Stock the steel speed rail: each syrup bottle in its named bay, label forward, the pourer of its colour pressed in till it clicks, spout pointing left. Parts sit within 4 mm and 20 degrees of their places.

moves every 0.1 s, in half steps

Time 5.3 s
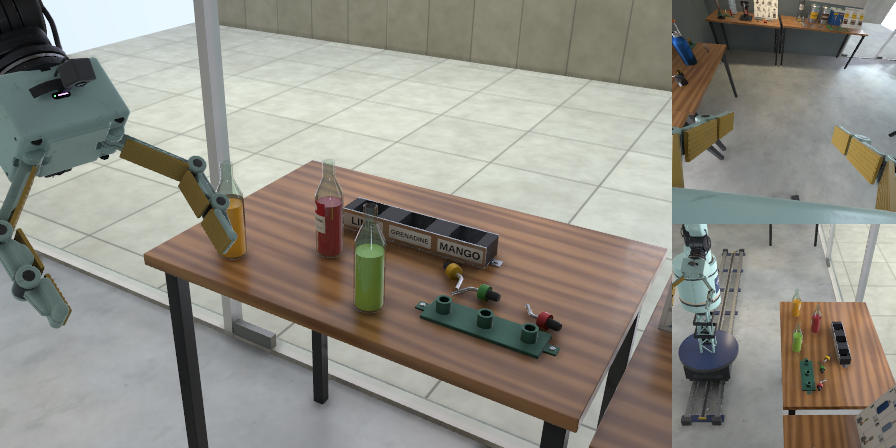C527 R458592397555565447431500428176e371427454

hold
B500497500
B500490500
B500480500
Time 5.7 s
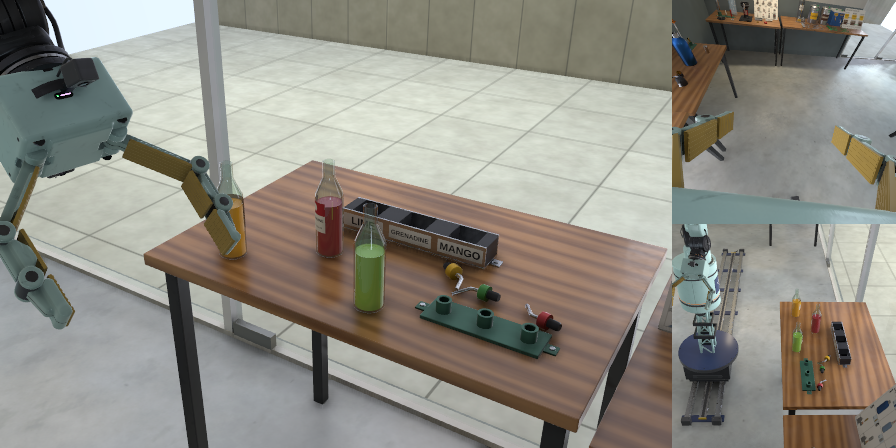C527 R459592396555565447431500428176e372427454

B500469499
B501460499
B501452499
B500445500
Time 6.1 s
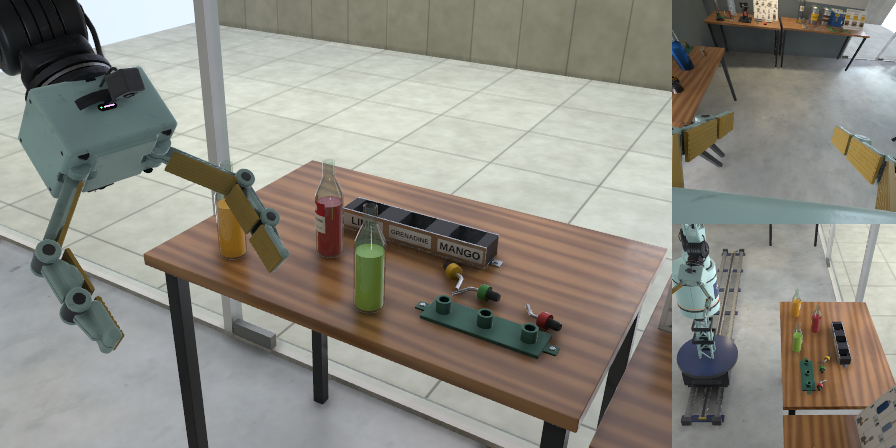C527 R474592386555565447431499428176e385427445

B500440500
B501437499
B501435499
B501434499
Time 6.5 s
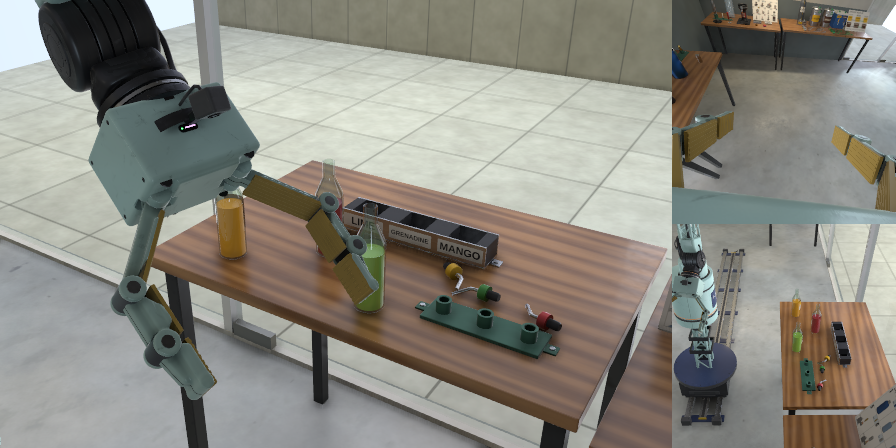C527 R496592370555565447430500428176e407427430

B501435499
B501438499
B501443499
B501450499
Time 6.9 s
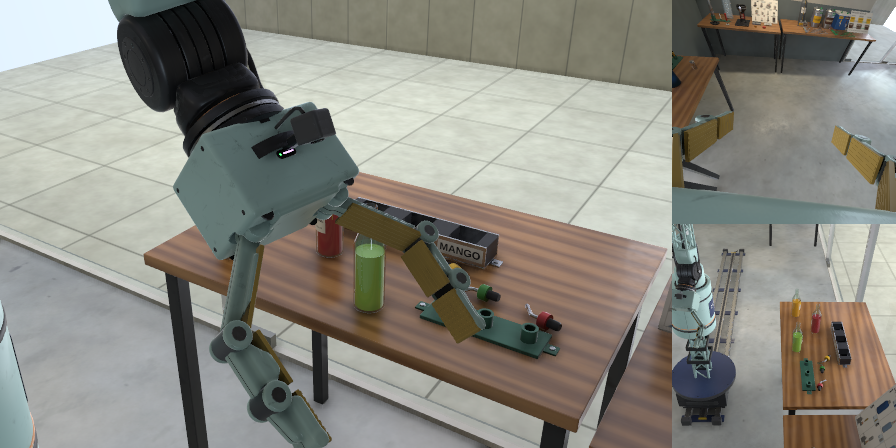C527 R518592356554565447430499428176e429427415

B500457500
B500465500
B501475500
B501485500
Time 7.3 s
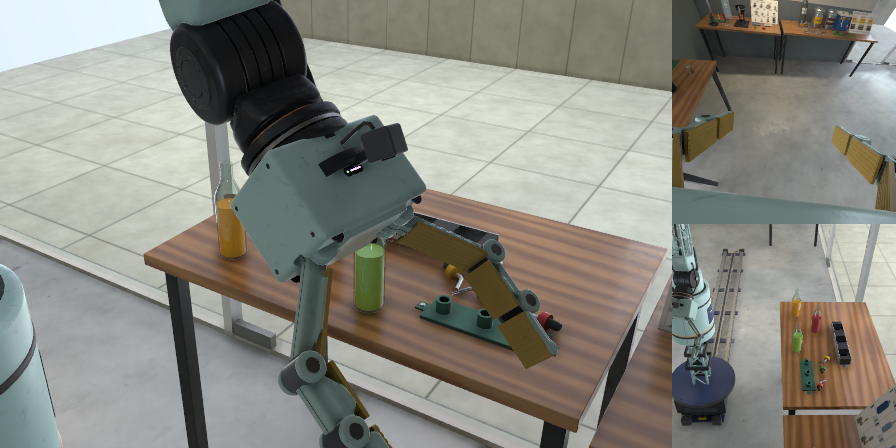C527 R529592348554565447430499428176e442427407

hold
hold
hold
hold
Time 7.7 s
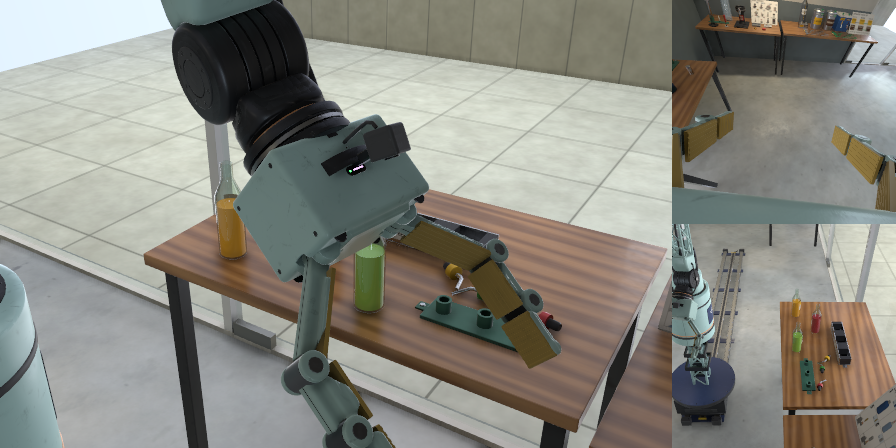C527 R529592348554565447430499428176e443427406

hold
hold
R497500514504502500460
R492500529508504501460
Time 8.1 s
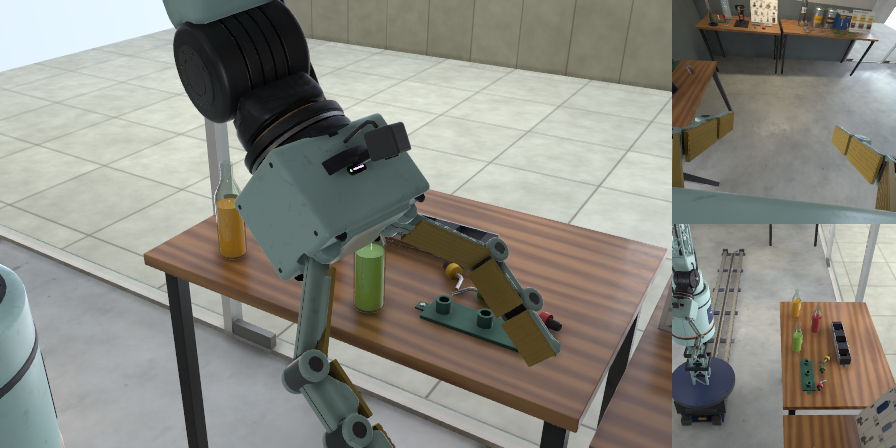C527 R529592350554566447430501429176e442426407

R483498557514508501460
R479500581520512500500
R476502600524514500460
R475502610528514500460
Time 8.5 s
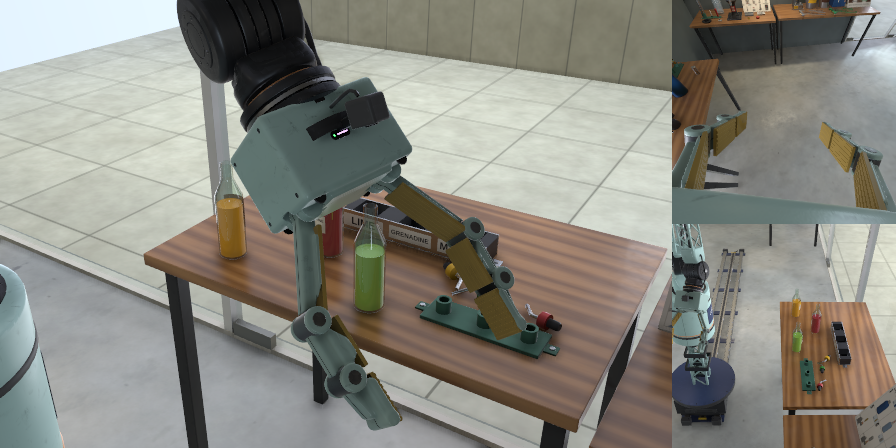C527 R524592367550572452423511437131e437423415

R475504612530514500460
R476504614530512500468
R478504615530512500500
R478504615532512501500
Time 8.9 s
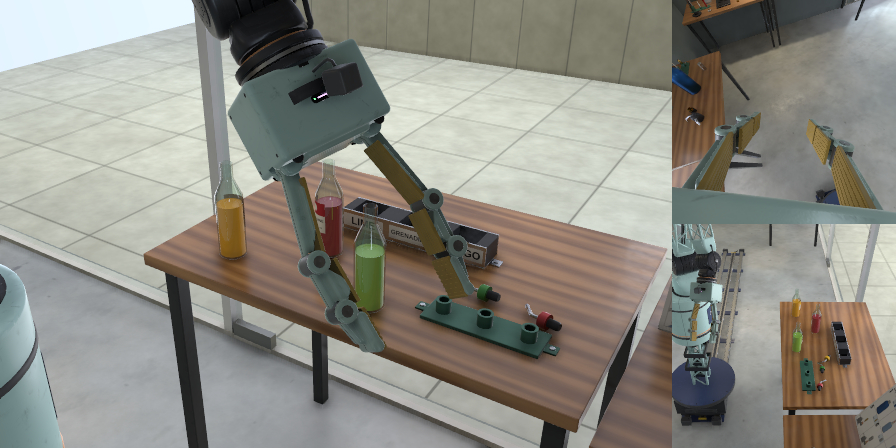C527 R519592391546580461417523449092e428419425

R480504615532512499500
R481504613532514499500
R480504615532514501500
R480504615532512501500
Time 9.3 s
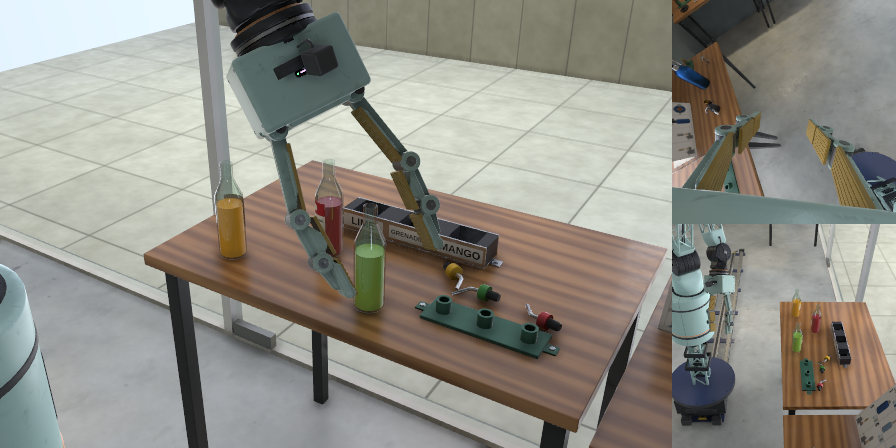C527 R514592415544585472413533464092e421417431

R480506615532512501500
R478506615534514501500
R479506613534514503500
R477506612532514503500
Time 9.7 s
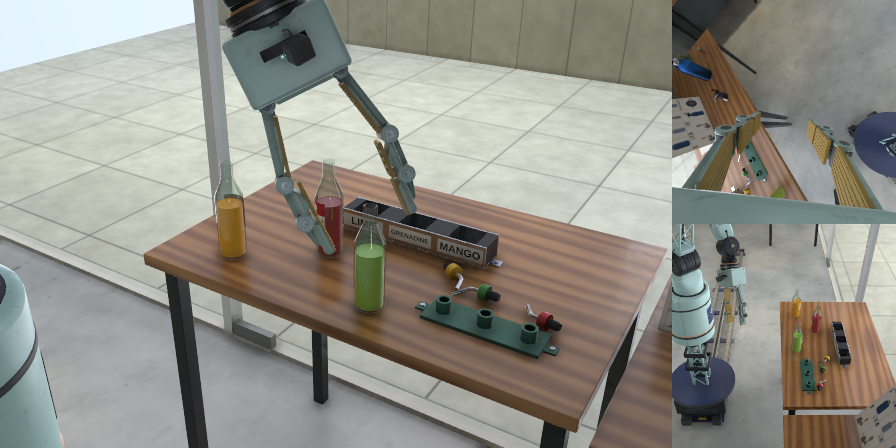C527 R509593438542590485410539482092e416416436

R474510614532514505500
R470512614532514505500
R471514612532516505500
R469516612530516506500
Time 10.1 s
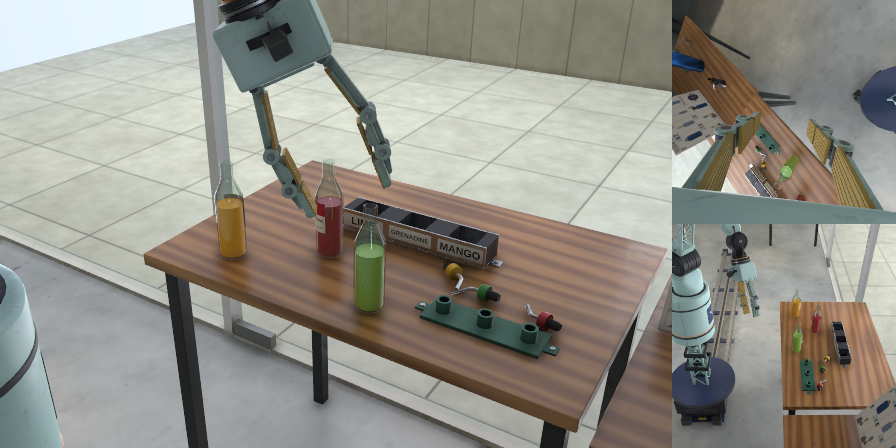C527 R504594462539592496408539501092e413416441

R467518612529516508500
R463520611529516508500
R461524611529516510500
R459528609529518512500
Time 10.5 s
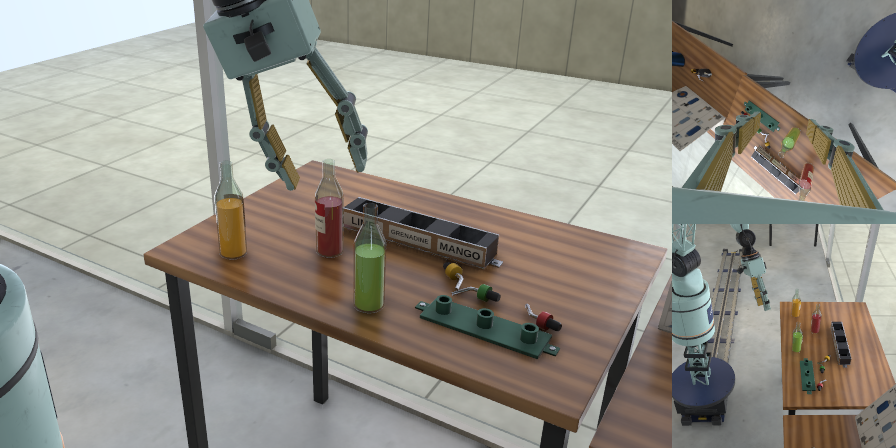C527 R496596484535594507408533520092e413416447

R457530609527518512500
R453534610527518512500
R449538612525518512500
R449540608525518510500
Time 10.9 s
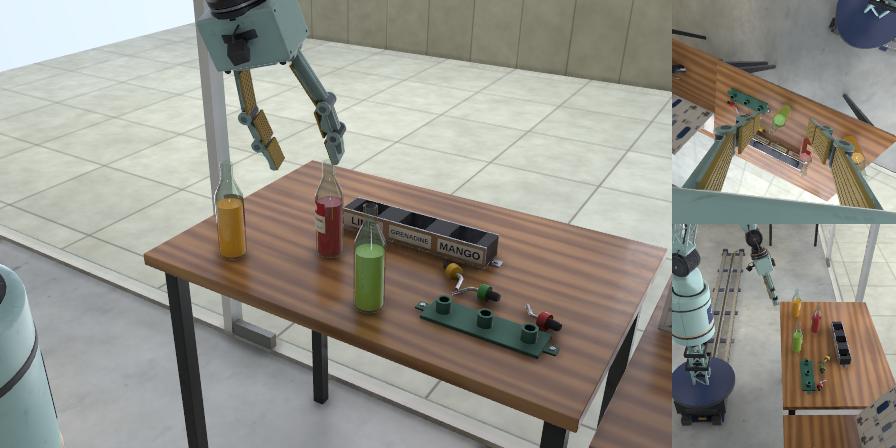C527 R489600506530594516410522538092e415418455

R449542602523516510500
R452542592521516508500
R452546592522516506500
R450552600522520506500
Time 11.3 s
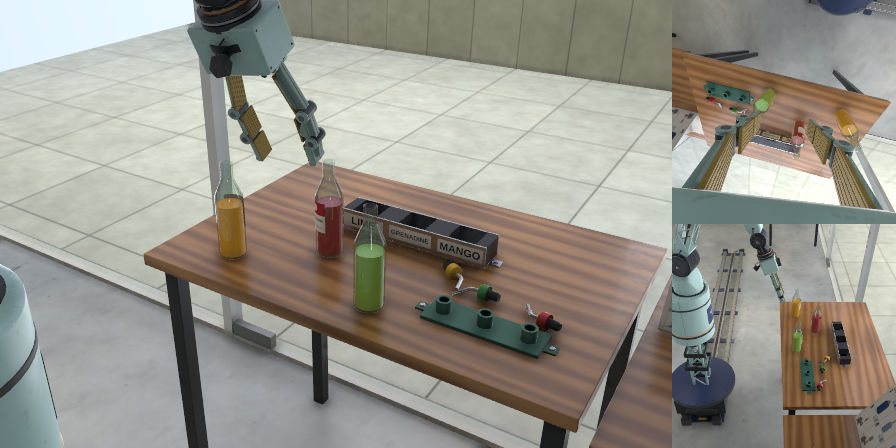C527 R481606524527593525415511552092e419421465

R453558606522524504500
R457560605520524500500
R466560599522526498500
R476564594525526492500
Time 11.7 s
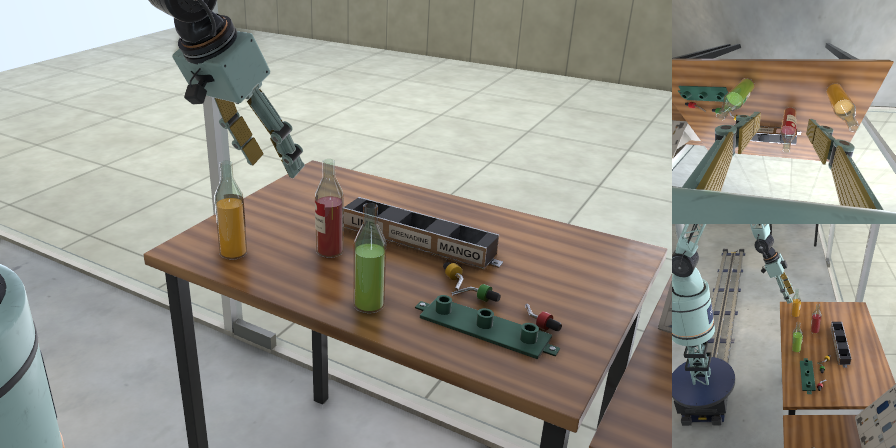C527 R473619545534589531427503569092e423430487

R487566585525524488500
R500566570523520484500
R509560555520516482500
R516552546518512481500
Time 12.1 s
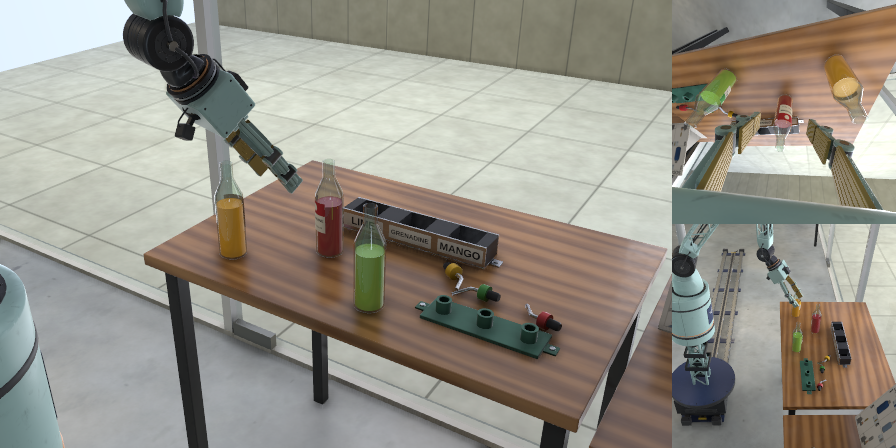C527 R473632559548580537439501579092e426445514

R521542536513508485500
R518526522
R513514511
R506506504
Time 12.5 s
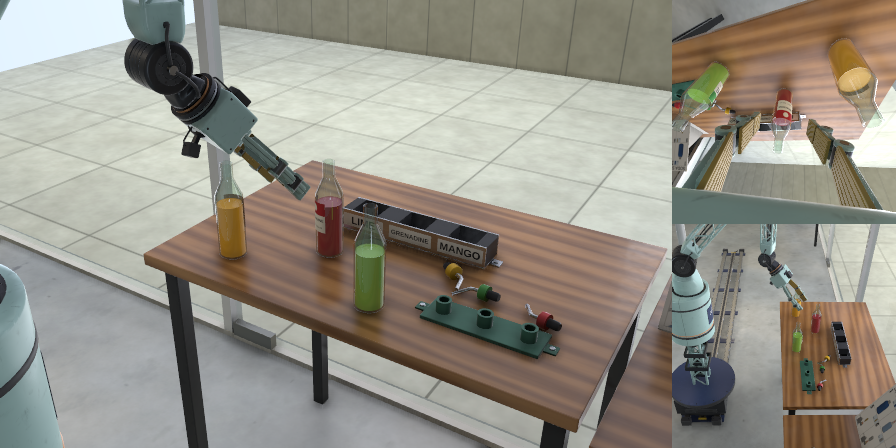C527 R476637563553576539441500580092e429455526

R504502502502500498500
hold
hold
R508506505
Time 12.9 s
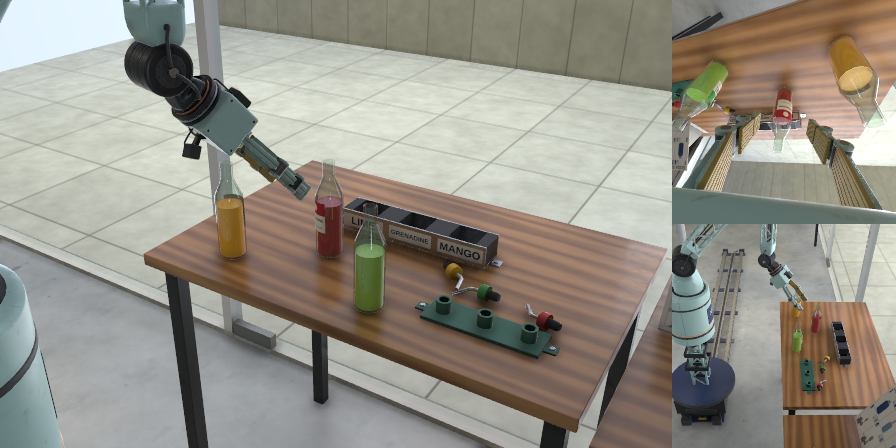C527 R477637563553575539441500580092e430456526

R519516512
R538530523
R553542535
R564550546
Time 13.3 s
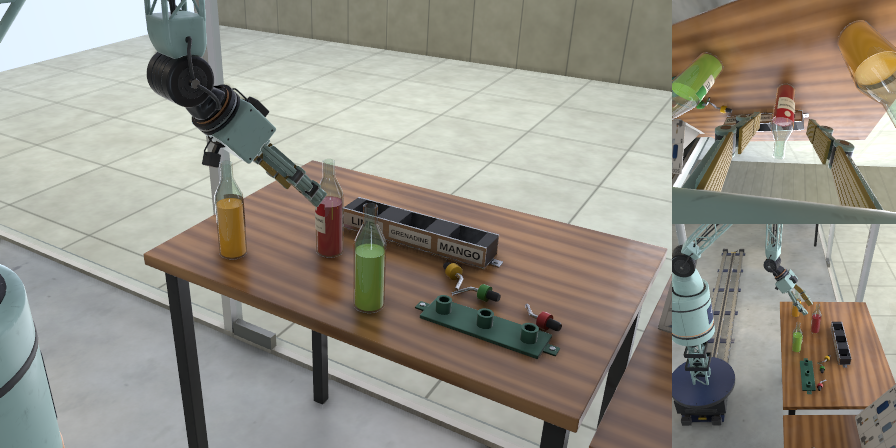C527 R486644569553575539441500581092e436462530

R568552548500498500483
R557542539
R542530530
R523516518
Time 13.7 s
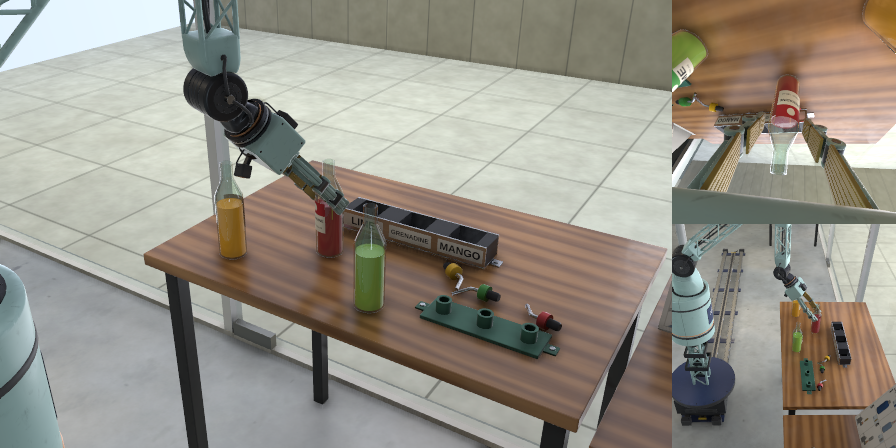C527 R497653577553575539440500580075e445471534

R513506509
R504502504
hold
hold
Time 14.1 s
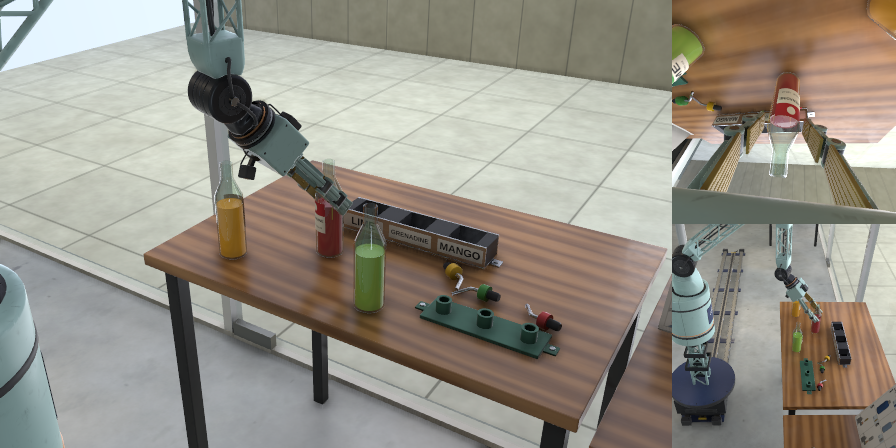C527 R497653578553575540440500580075e446472534

R500500500500500500472
hold
hold
hold
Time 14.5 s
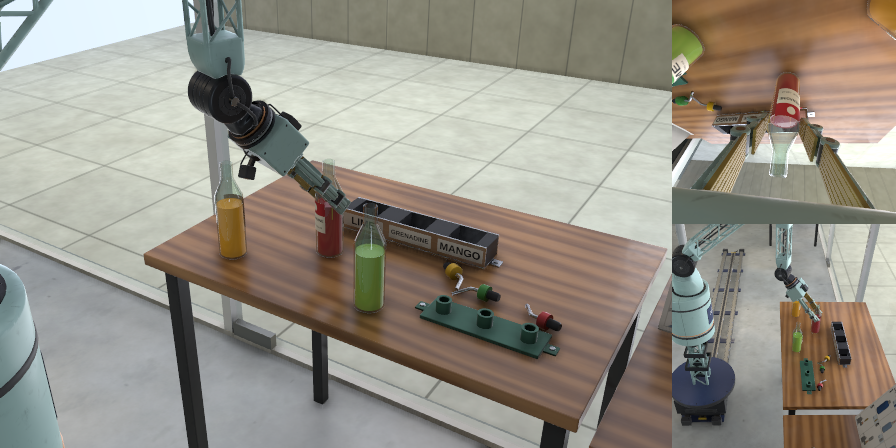C527 R498653578553575540440500580057e446472534

hold
R500500500
hold
hold
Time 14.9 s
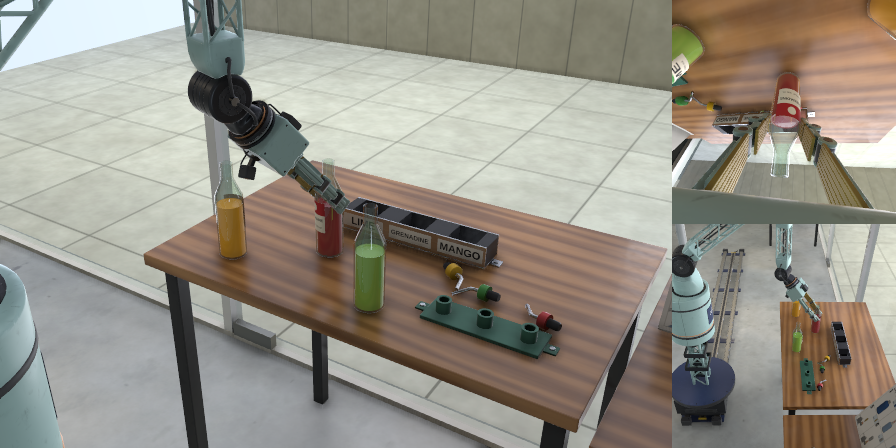C527 R498653578553575540440500580056e446472534

R500490500
R502478500
R506446502500498500500
R516416503500494500500
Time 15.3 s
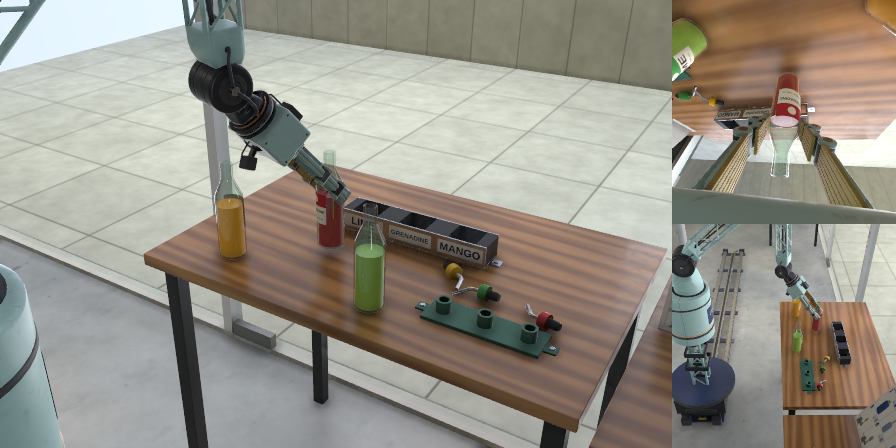C527 R498646578552575540439500580056e445468531

R534398505500484500500
R555400509502476500500
R571418512502472500500
R577432514504472498500
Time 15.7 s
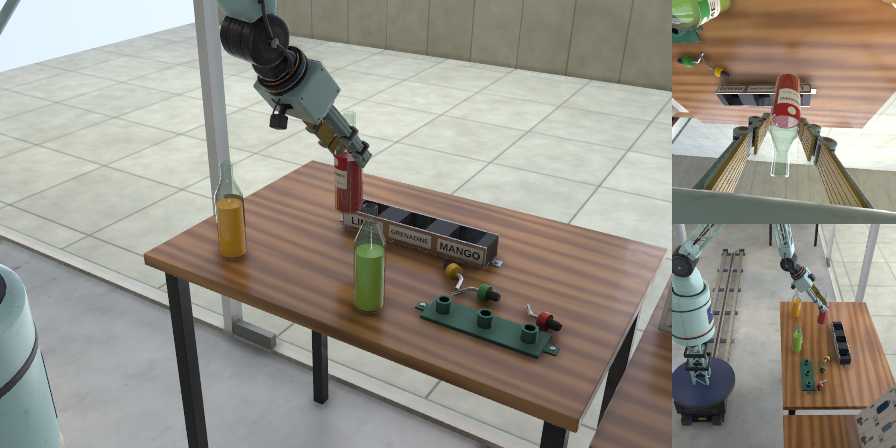C527 R510628580544576547427500568056e446453512

R577450514504474496500
R571466514504476496500
R567478514502478498500
R565488513502480498500
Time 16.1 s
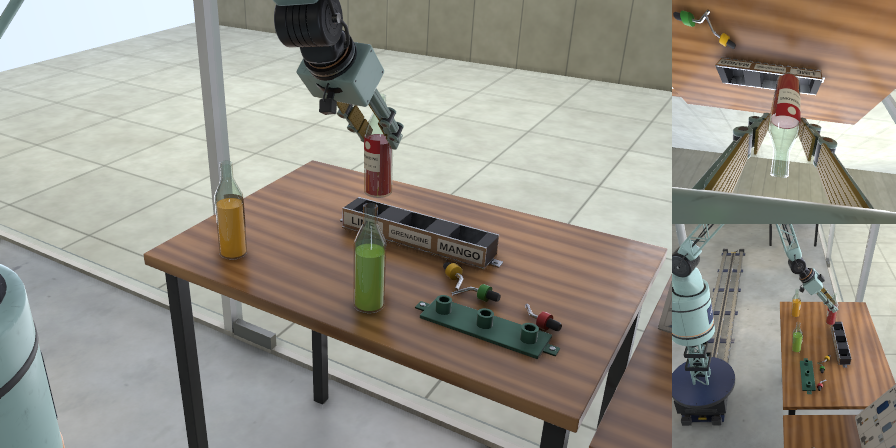C527 R525622584536576554417500555056e454452502

R563498513502480498500
R561506513504478498500
R563524511504476498500
R563544511502474498500
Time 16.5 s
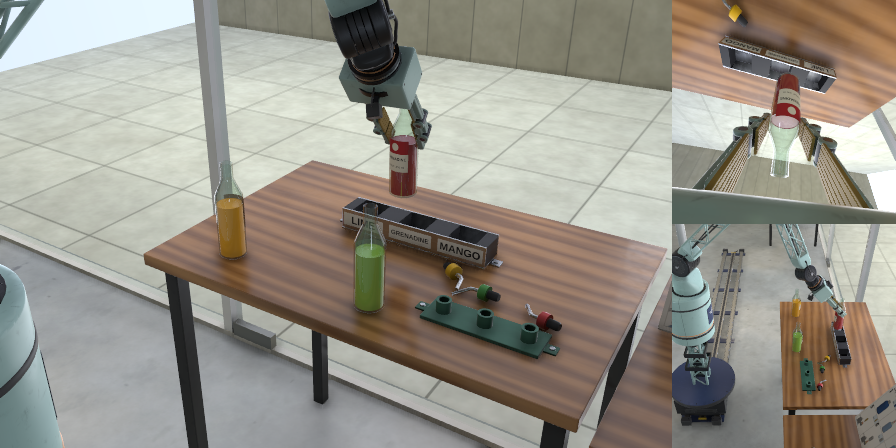C527 R538625587526576560408500540056e466458499

R553558510502476498500
R540560507502482498500
R522544504502490498500
R510526503
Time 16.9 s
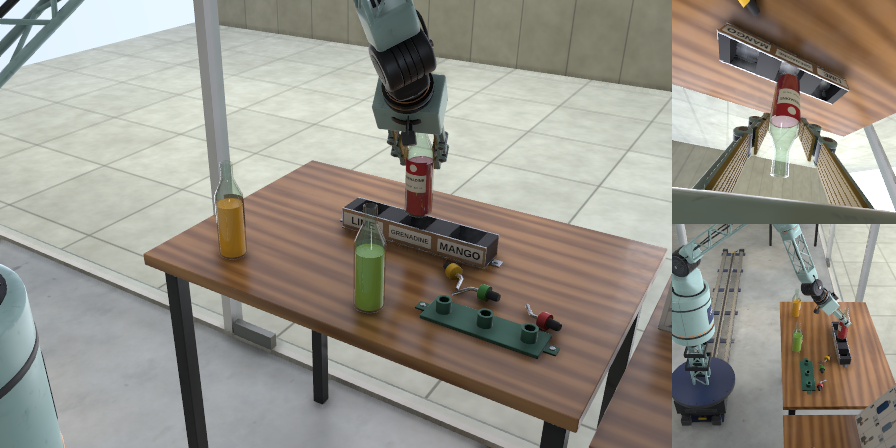C527 R545637588518575563404499529056e480471500

R500512500500500498500
R498502498
hold
hold
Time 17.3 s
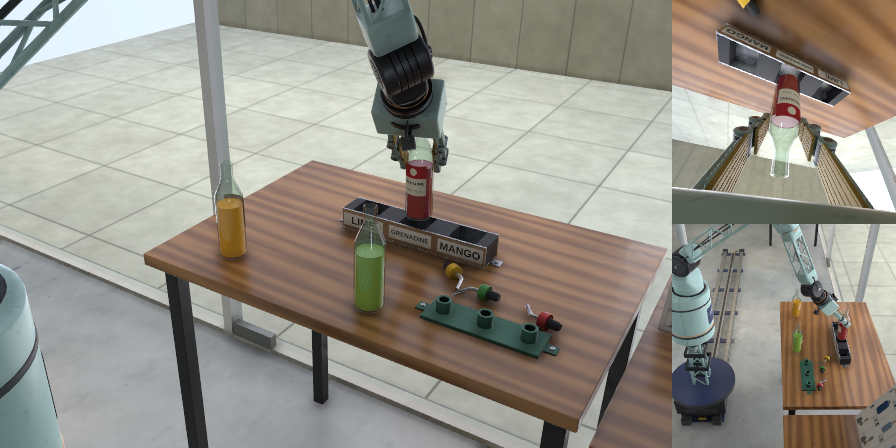C527 R545638588519575563404500529056e480472501

hold
R500498500
hold
R500500498500502502500
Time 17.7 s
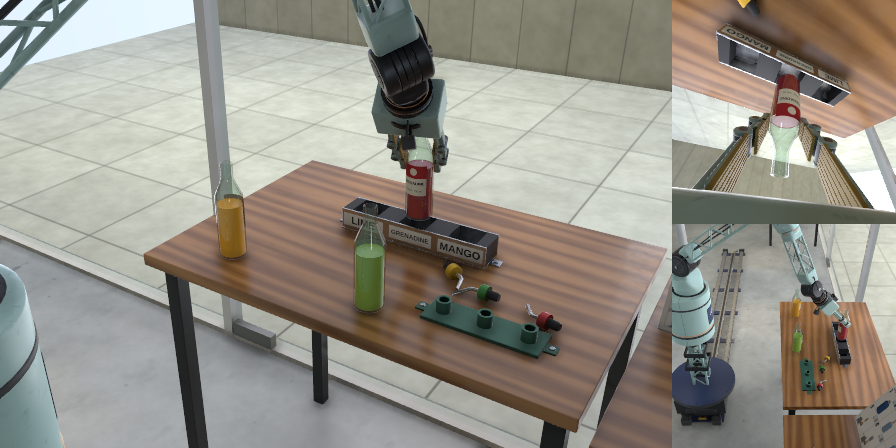C527 R545638588519575563404500529056e480472501

R500502498500508502500
R500508498500508502500
R498516498500506500500
R500526498
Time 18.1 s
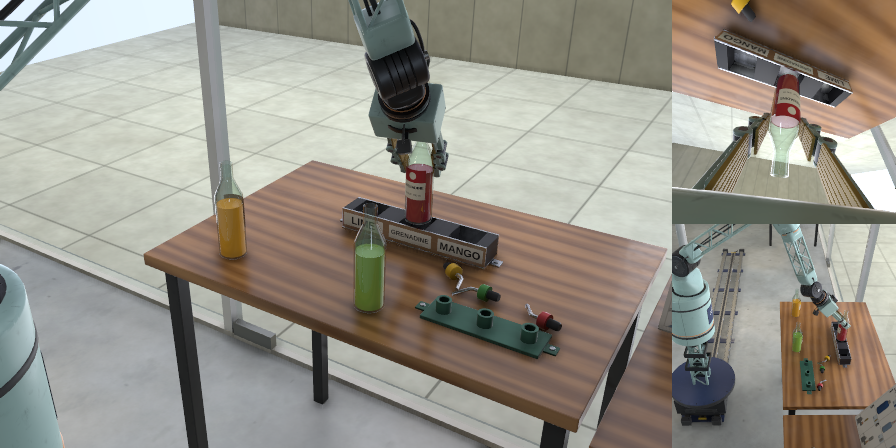C527 R545641588521575562406499533056e480473502

R500538500
R500546500
R500548500
R498538498
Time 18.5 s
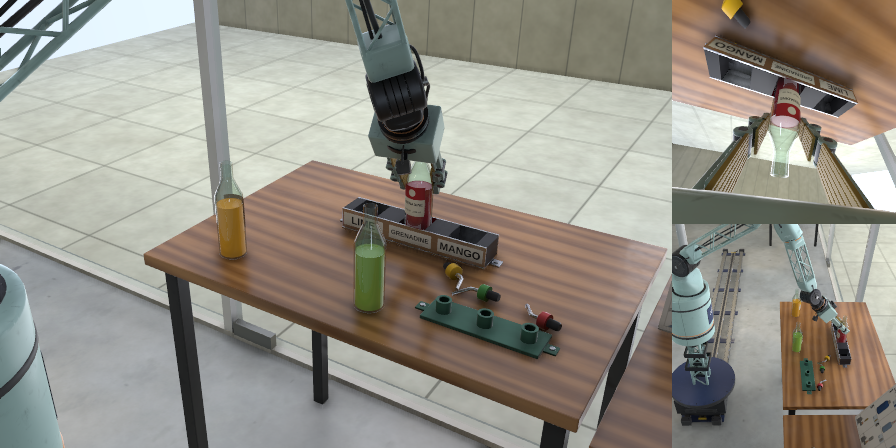C527 R545651588521575563406499533056e485480505

R498522498
R498508498
hold
hold
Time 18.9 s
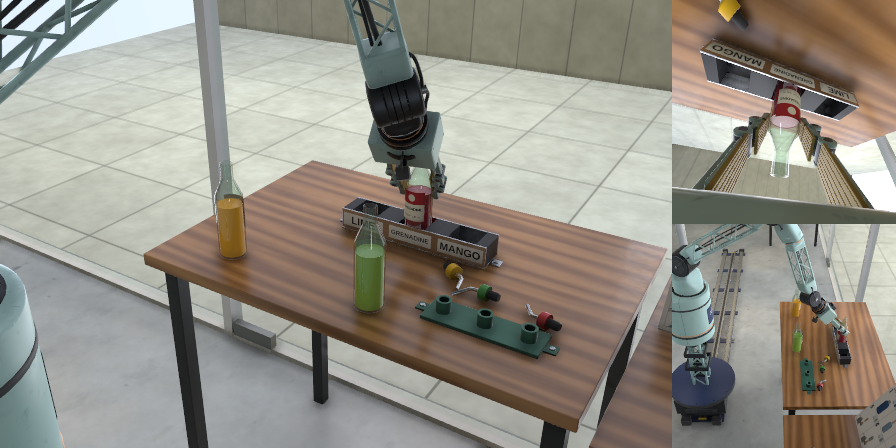C527 R545652588522575563406499533056e486482506

R500504500500500500519
hold
hold
hold
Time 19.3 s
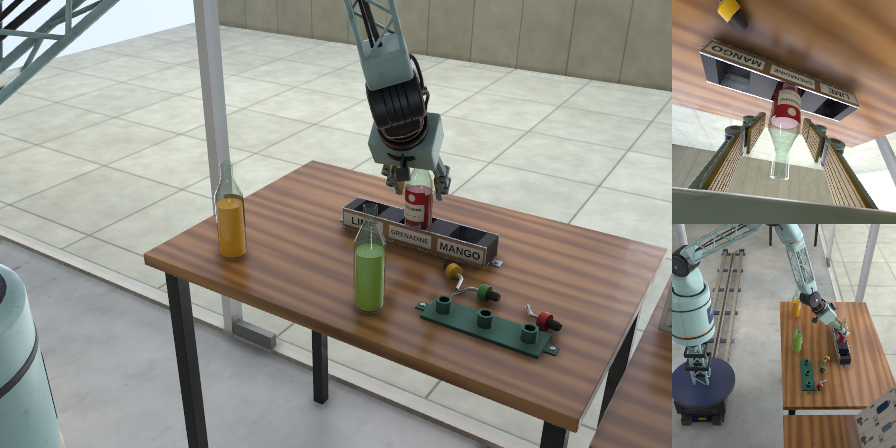C527 R545653588522575563406499533076e486482506

hold
hold
R500498498
R499492494
R495484488
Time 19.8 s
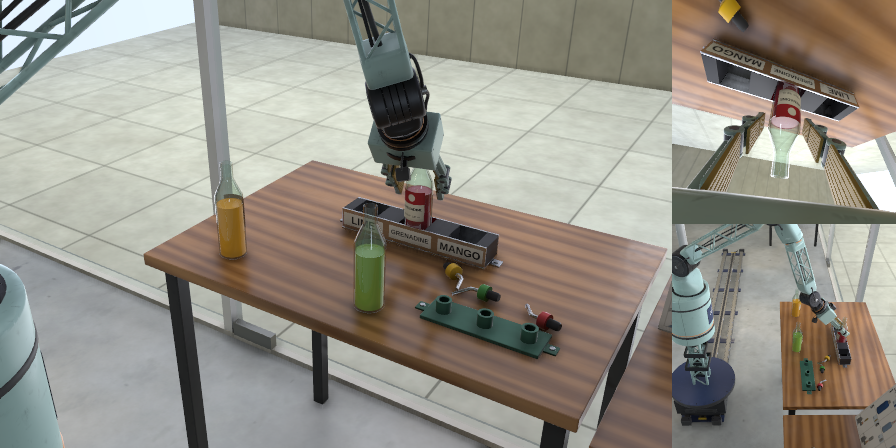C527 R545652588522575563406499533076e486482506

R490468475
R483454462500496500516
R468438447500486500500
R455432438498476498500
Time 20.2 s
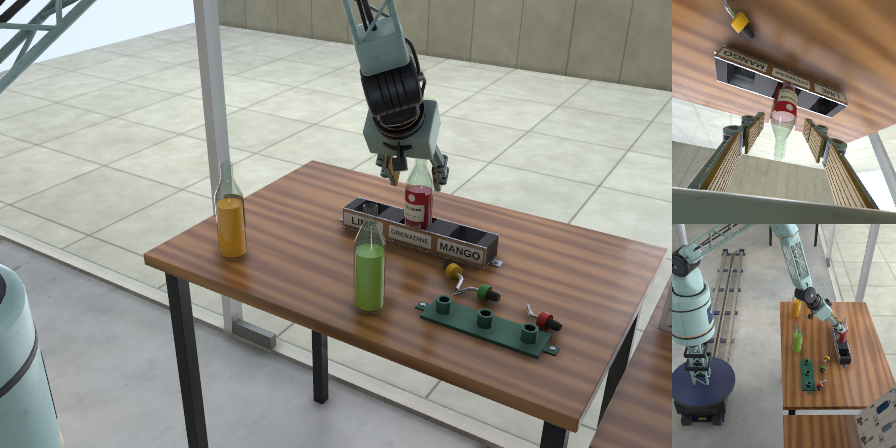C527 R541643580520575563405500530083e483473499

R443438437498466498500
R432450444500460498500
R430464450500458500500
R427470456498456502500
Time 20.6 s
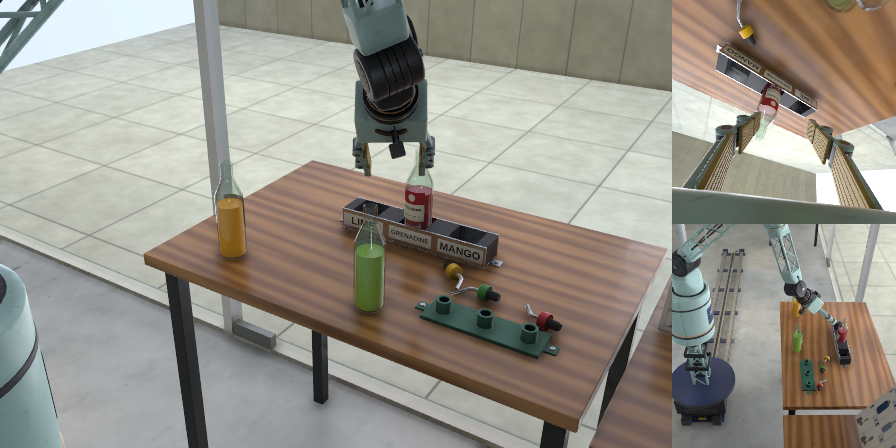C527 R528632568508574566400505506092e479462487

R427476462498456504500
R427484466498456504500
R428488470500456506500
R428492474500456506500
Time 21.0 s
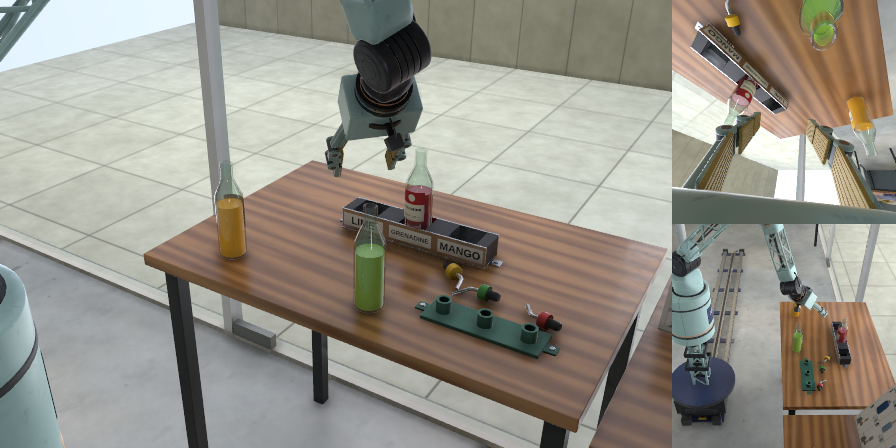C527 R513627560489575565403505477092e477458481

R427500480498456506500
R425506484498456506500
R425510488498458506500
R424514494498458506500
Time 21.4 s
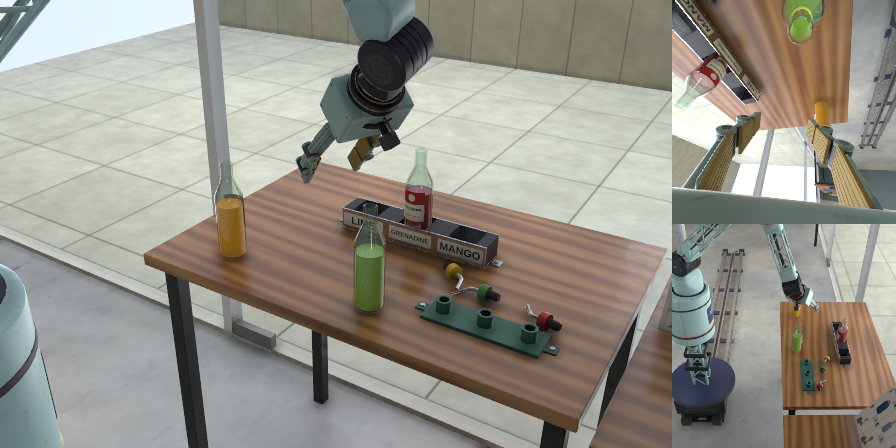C527 R498628557469576558414503450092e477458482

R420520501496458504500
R415526505496458504500
R413530513496460504500
R414532519498464502500
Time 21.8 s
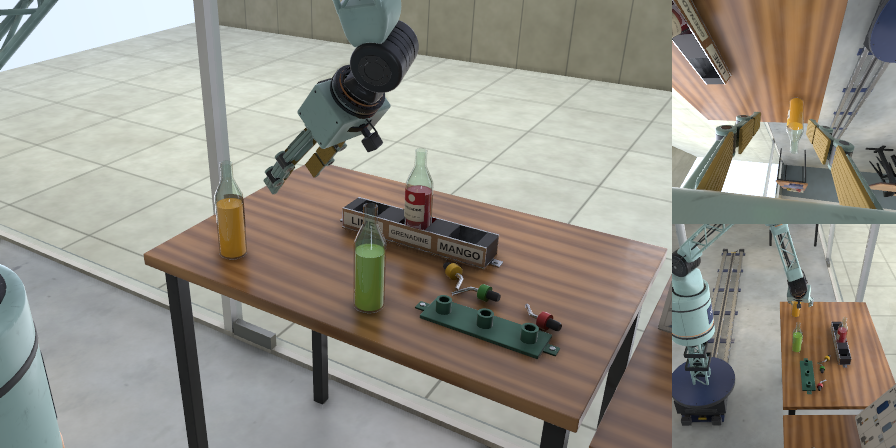C527 R481632557454576545431501427092e476462491

R428534522498474502500
R444528519500484502500
R467518515
R481512510
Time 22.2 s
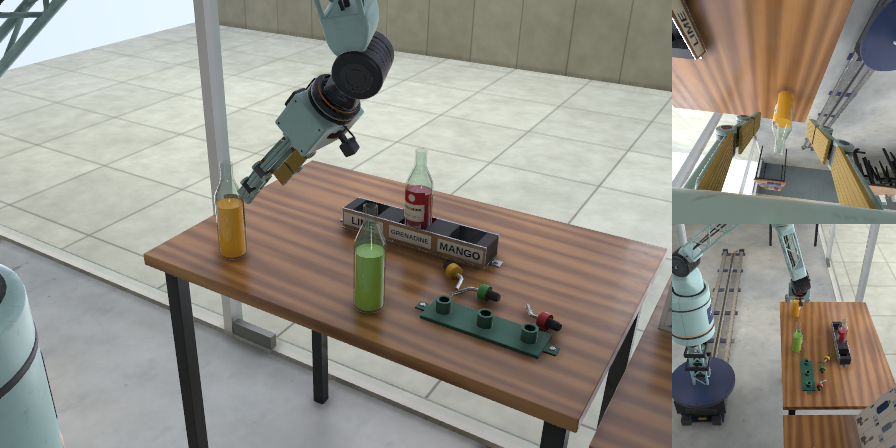C527 R468638562448576538442500419092e474466500

R492504503
R496502502
hold
hold
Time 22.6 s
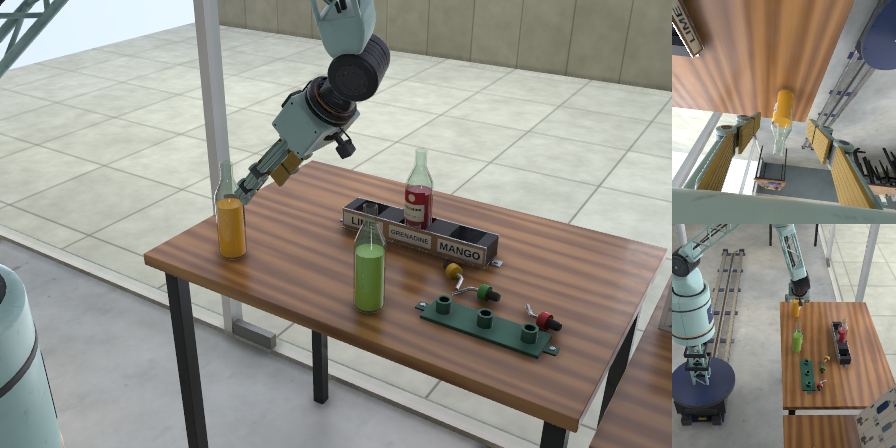C527 R467639562448576538442500419092e474466501

hold
R494506505
R483514515
R466528527
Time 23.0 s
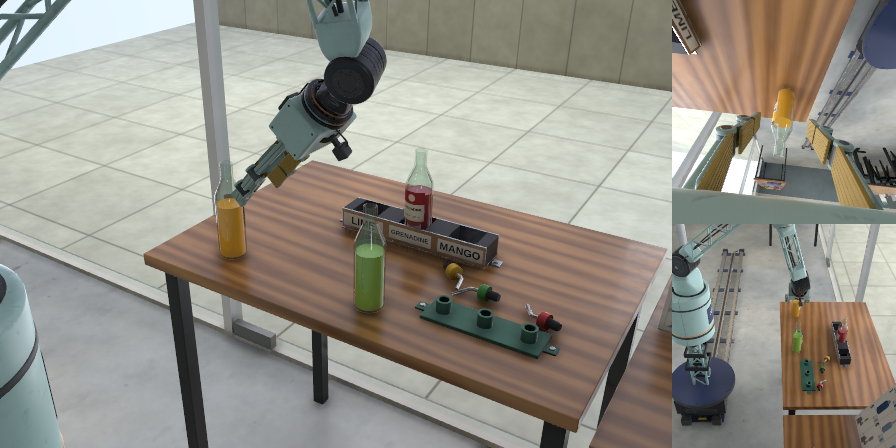C527 R465641564447576538442500419092e474467503

R453536536
R440546545
R436548549500500500483
R447540540
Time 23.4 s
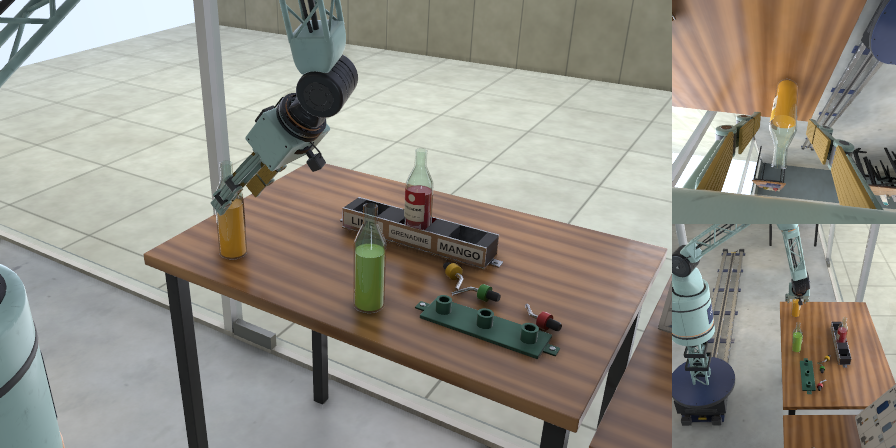C527 R452650573447576537442499418092e471473515

R462528527
R479514516
R489506509
R496502504
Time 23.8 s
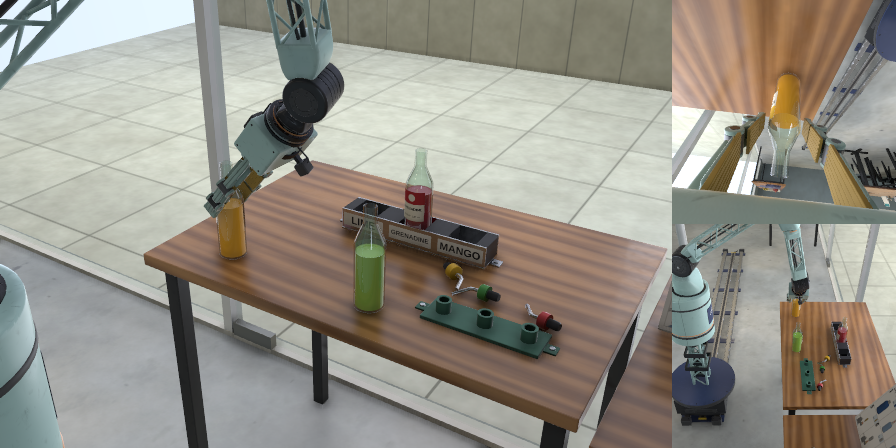C527 R448653577447576537442500419075e468476520

hold
hold
R502500498500500500473
hold
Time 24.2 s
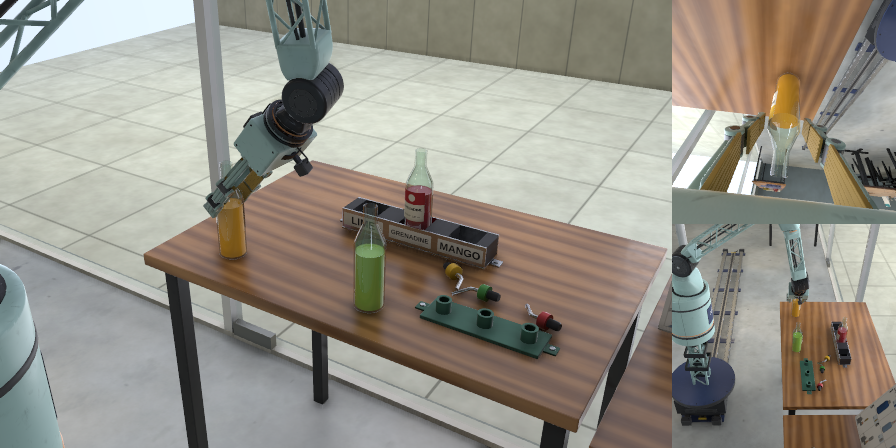C527 R448653576447576538442500419071e468476520

hold
hold
hold
hold
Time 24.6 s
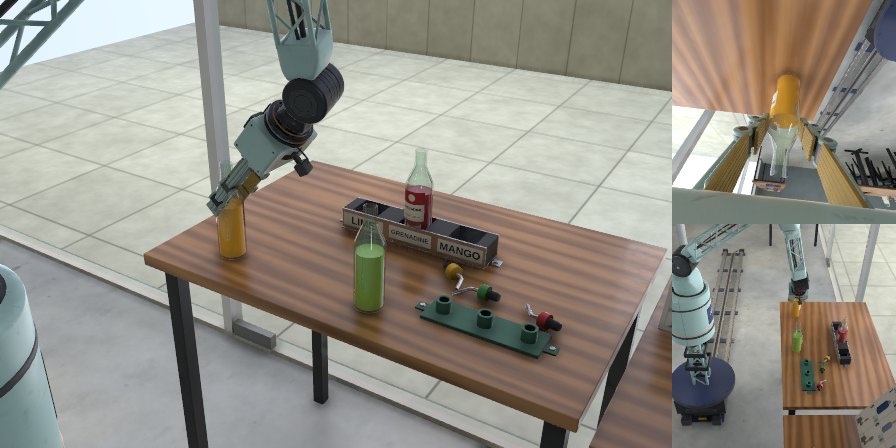C527 R448653576447576538442500419057e468476520

hold
hold
R500492502
R500480502
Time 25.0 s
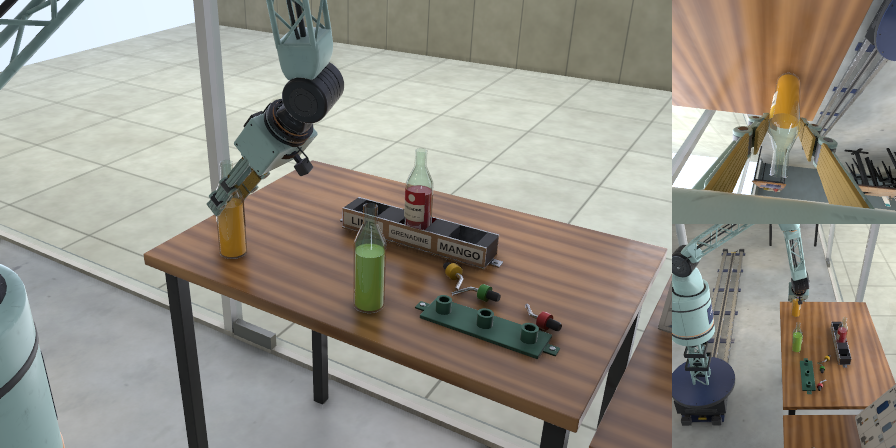C527 R448653577447576538442500419057e468476520

R502450498500504500500
R508422495500510500500
R521406490500522500500
R531410487500532500500
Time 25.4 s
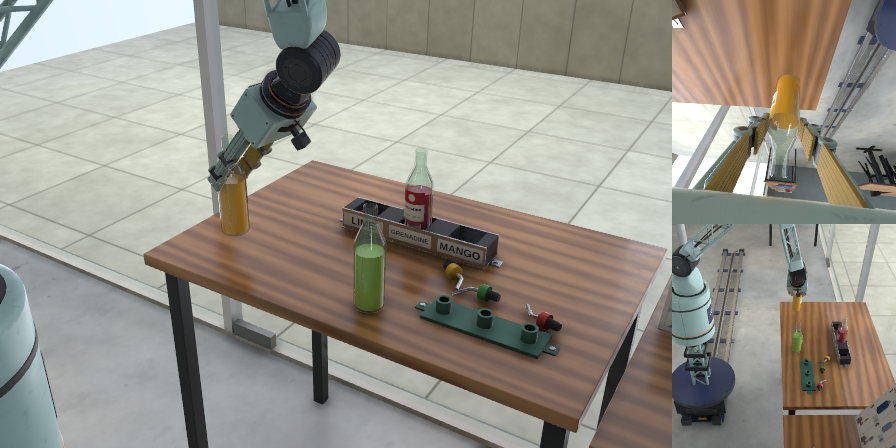C527 R451637575453577543432500426057e462464512

R538424479502536502500
R542438473502538502500
R549452468500538502500
R551462464498536502500
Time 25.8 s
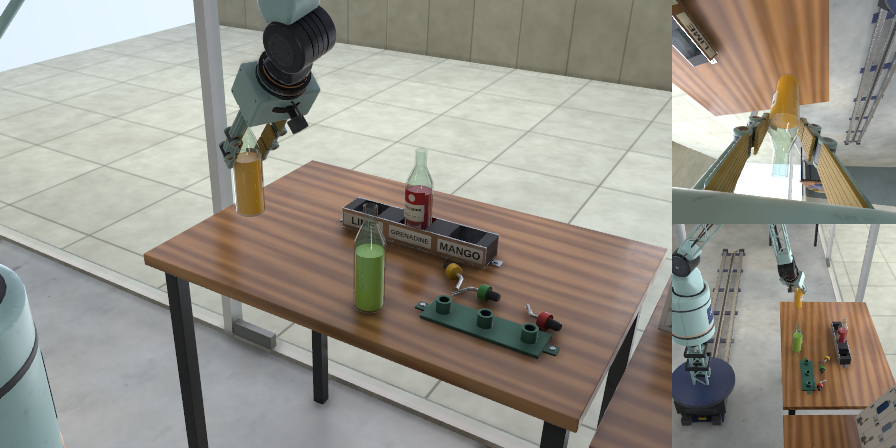C527 R460625570467576556414501448057e457451497

R555468462498536502500
R557472463500538500500
R557476463500538500500
R557482467498538500500
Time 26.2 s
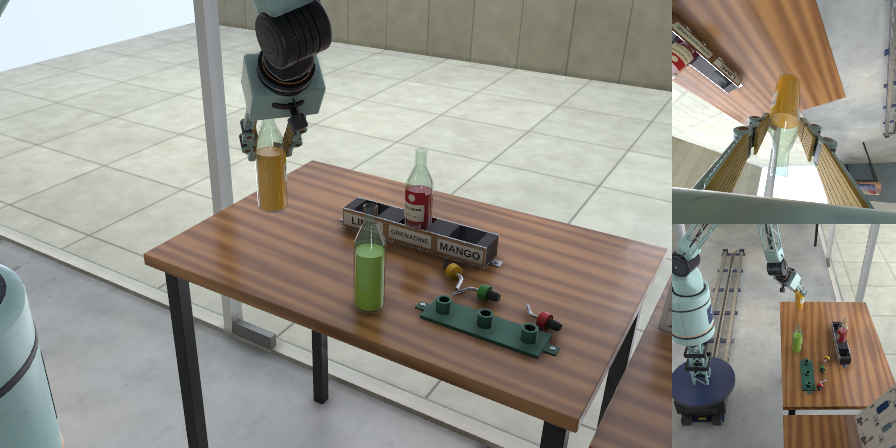C527 R473620562483576563403500474057e456445487

R559488471498538500500
R556490475498538500500
R556492479498540500500
R556494483498540500500
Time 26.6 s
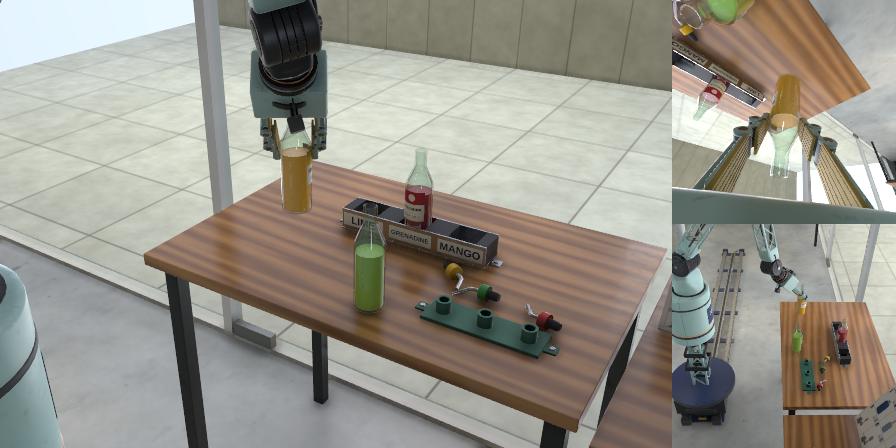C527 R485618557501576565400499502057e455442482

R555496487498540498500
R555498487498538498500
R553500492498538500500
R553502494500540500500
